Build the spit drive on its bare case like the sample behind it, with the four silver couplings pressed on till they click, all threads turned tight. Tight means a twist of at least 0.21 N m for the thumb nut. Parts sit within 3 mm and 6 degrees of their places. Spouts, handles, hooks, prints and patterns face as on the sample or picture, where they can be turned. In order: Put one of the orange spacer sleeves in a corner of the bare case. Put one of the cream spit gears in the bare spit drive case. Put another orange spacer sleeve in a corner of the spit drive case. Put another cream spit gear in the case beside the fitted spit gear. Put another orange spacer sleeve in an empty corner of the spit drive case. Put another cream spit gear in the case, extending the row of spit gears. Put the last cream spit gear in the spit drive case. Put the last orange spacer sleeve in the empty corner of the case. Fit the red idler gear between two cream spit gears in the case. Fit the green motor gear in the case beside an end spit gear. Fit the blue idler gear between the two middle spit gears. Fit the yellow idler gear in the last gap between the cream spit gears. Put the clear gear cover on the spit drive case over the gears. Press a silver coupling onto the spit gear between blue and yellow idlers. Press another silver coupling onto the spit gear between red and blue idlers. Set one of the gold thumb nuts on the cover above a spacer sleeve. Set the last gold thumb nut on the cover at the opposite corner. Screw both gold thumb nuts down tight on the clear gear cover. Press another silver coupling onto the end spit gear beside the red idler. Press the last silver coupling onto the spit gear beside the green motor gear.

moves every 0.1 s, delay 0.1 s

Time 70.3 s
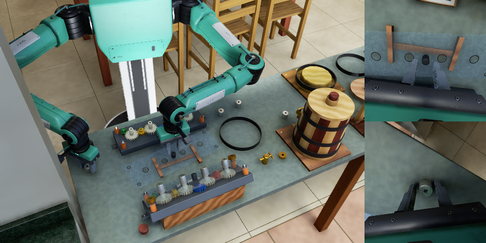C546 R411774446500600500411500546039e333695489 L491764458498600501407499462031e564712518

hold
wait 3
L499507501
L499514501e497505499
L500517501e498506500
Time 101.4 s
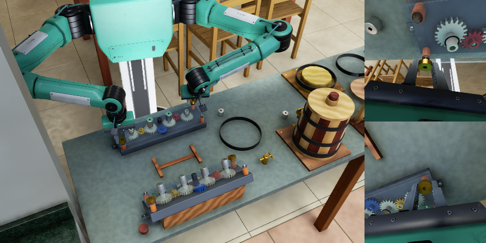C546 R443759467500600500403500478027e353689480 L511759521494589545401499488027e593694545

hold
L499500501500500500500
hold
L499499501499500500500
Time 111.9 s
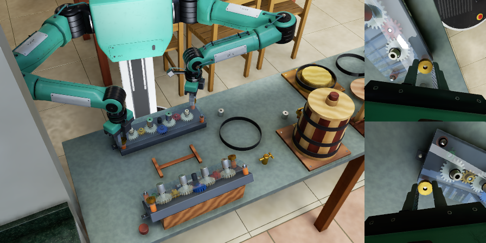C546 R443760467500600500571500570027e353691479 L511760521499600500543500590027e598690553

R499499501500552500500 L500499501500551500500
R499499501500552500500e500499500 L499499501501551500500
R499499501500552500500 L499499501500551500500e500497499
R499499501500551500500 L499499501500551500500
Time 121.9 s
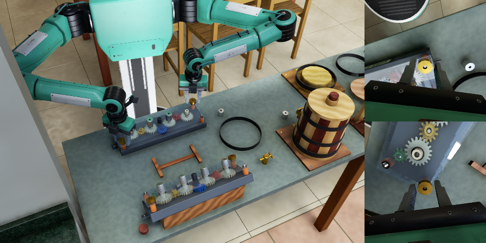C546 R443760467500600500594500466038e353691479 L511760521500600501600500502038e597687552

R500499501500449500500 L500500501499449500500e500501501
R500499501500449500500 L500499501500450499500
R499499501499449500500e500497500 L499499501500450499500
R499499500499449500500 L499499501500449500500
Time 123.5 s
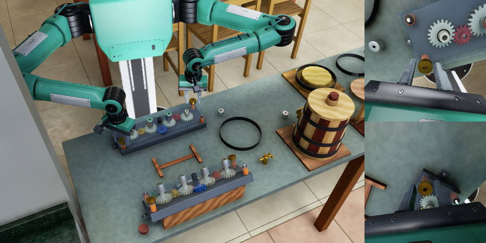C546 R443760467500600500403500524038e353691479 L511760521499600500401500488038e598693553

R499499501500449500500 L500499501500449500500
R499499501500449500500e502497500 L499499501500449500500e499502500
R500499501499449500500 L499499501500449500500
R500499501499449500500 L500499501500450499500
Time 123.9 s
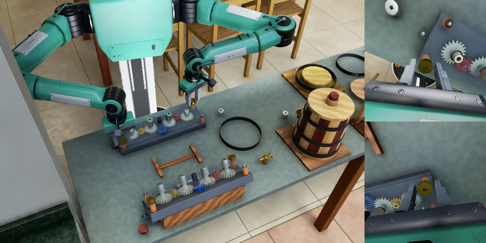C546 R443760467500600500410500457038e353690479 L511760521499600501431500428038e598694553

R499499501500461501500 L500499501500461499500
R499499500500482500500 L499499500499481500500
hold
R499499501500500500500
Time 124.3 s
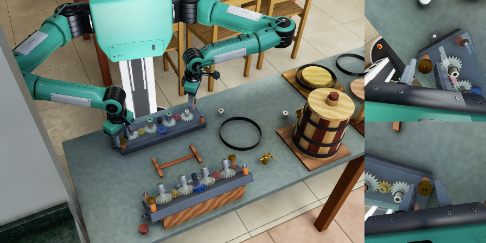C546 R443760467500600500438500421038e353690479 L511760521500600500470500405038e598695553

hold
R500499501500500500482 L499500501500501500482
hold
hold
L500499501
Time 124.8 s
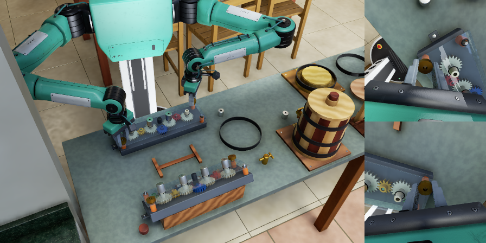C546 R443760467500600500438500421027e353690479 L511760521500600500469500405027e598695553

R499499501500512500500 L500499501500511500500e499496499
R499499501500533500500 L500499501500532500500
R499499501500547500504 L500499501500547500504
R499499501500550500500e500499500 L500499501501551500500e500496498
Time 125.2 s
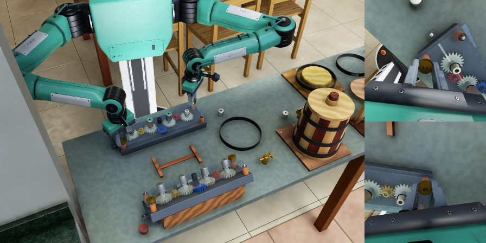C546 R443760467500600500421500438027e353690479 L511761521500600500449500414027e598694553

R499500501500551500500 L500499501501551500500
R499500501500551500500 L500499501500551500500
R499500501500551500500 L500499501500551500500e500497500
R499500501500551500500 L500499501500551500500
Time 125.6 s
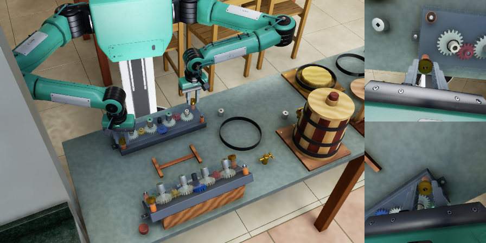C546 R443760467500600500402500521027e353690479 L511761521499600500401499485027e598693553

R500500501500551500500 L500499501501551500500
R500500501500551500500e501499499 L499499501501551500500e498497498
R500500501500551500500 L499499501500551500500
R500500501500551500500 L499499501500551500500e499494498
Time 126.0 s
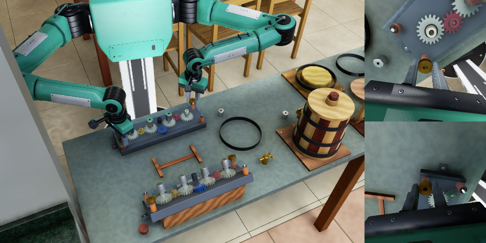C546 R443760467500600500446500584027e353690479 L511761521499600501420499559027e598692553

R500500500500551500500 L499499501500551500500
R500500500500551500500 L499499501500551500500
R500500500500552500500 L499499501500551500500
R500500500500552500500e500500500 L499499501501551500500e499498498
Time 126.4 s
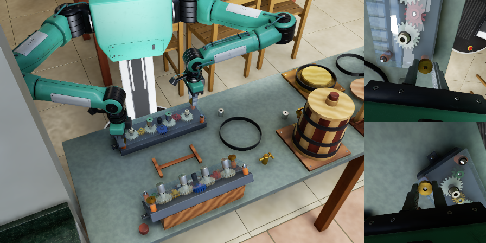C546 R443760467499600500511500599027e353691479 L511761521500600500475500597027e598691553

R500500500500551500500 L499499501501551500500
R500500500500551500500 L499499501501552500500e499497498
R500500500500551500500 L499499501501551500500
R500500500500551500500 L499499501501551500500e499497498
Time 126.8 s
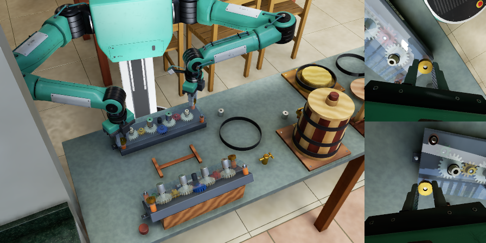C546 R443760467499600500579500562027e353691479 L511761521500600500552500586027e598690552

R500500500499551500500 L499499501501551500500
R500500500499551500500 L499499501501551500500e499496498
R500500500500551500500 L499499501501551500500
R499500500500551500500 L500499501501551500500
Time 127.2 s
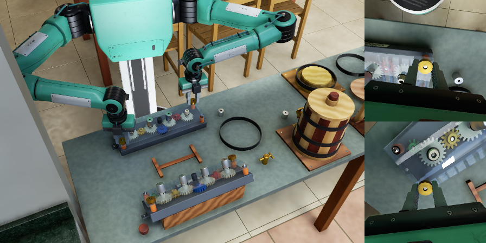C546 R443760467499600500599501488027e353692479 L511761521499600500597500524027e597688552

R499500500499551500500e501499500 L500499501501551500500e500495499
R499500500499551500500 L500499501500551500500
R499500500500551500500 L500499501500551500500
R499500500500551500500 L500499501500551500500
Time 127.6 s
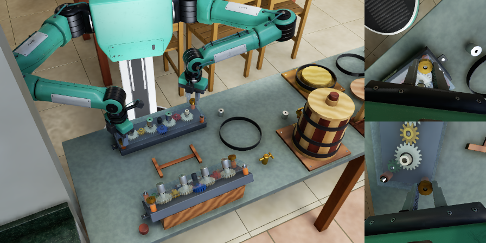C546 R443761467499600500554501416027e353692479 L511761521499600500580501440027e597687552

R499500500500540500500 L500499501500539500500
R499500500500519500500e501498500 L500499501500519500500e500497500
hold
hold
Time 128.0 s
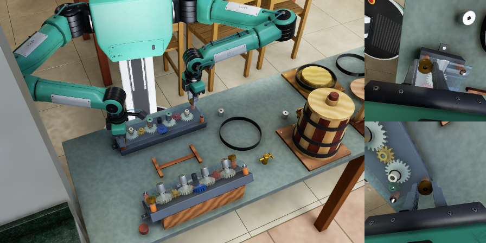C546 R443761467500600500511500401027e353692479 L511761521499600500545501411027e597686552

hold
R499500500499500500511 L500499501500499500511
hold
hold
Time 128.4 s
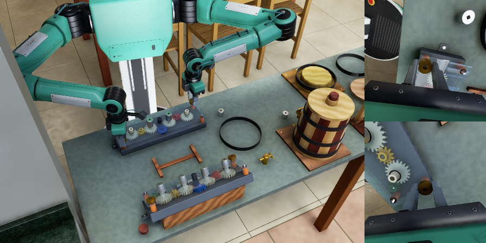C546 R443761467499600500511500401037e353692479 L511761521499600500545501411035e597686552

L499499501500500500500
R500499502500488500500 L499499501500489500500
R500499501500467500500 L499499501500468500500
R499499501500453500500 L500500501500453500500
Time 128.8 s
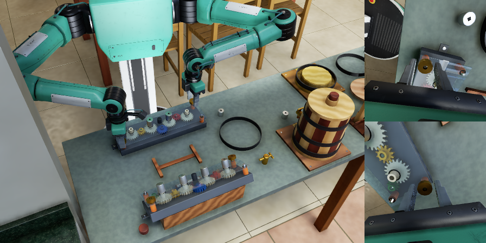C546 R443761467500600500525500403038e353692479 L511761521499600501557501418038e597687552

R499499501500450500500 L500500501500449500500e500501500
R500499501500449500500 L499499501500449500500
R500499501500449500500 L499499501500449499500
R499499501500449500500e503499499 L499500501500449499500
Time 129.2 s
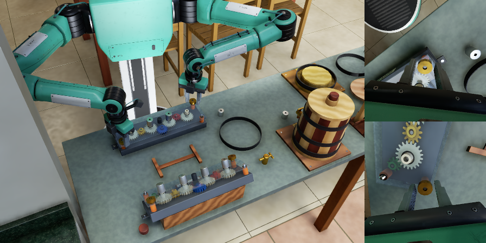C546 R443761467500600500586500448038e353692479 L511761521499600501598501482038e597688552

R499499500500449500500 L499499500500449500500
R499499501500449500500 L500499500500449500500
R500500501500449500500 L500500501500449499500
R500499501499449500500e501498500 L499499501500449499500e499501498
